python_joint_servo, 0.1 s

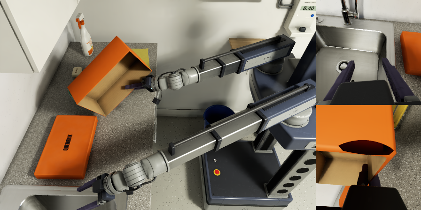R joints -27 76 99 -57 -45 129, 776 42 168, 90 -21 -38, -44 -35 -83, 2. L joints 29 172 165 25 -40 -26, 888 554 120, 80 12 -59, 21 -97 8, 60. Torso joints 681. Camera 620 862 945, 1 -68 -74, -100 -2 1
right.servo_j([-0.473, 0.076, 0.099, -1.001, -0.791, 2.258])
right.gripper.move(0.002)
left.servo_j([0.501, 0.172, 0.165, 0.441, -0.704, -0.454])
left.gripper.move(0.060)
torso.move(0.681)

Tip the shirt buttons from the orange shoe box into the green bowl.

right.servo_j([-0.470, 0.058, 0.080, -0.734, -0.688, 2.169])
right.gripper.move(0.000)
left.servo_j([0.501, 0.172, 0.165, 0.440, -0.705, -0.453])
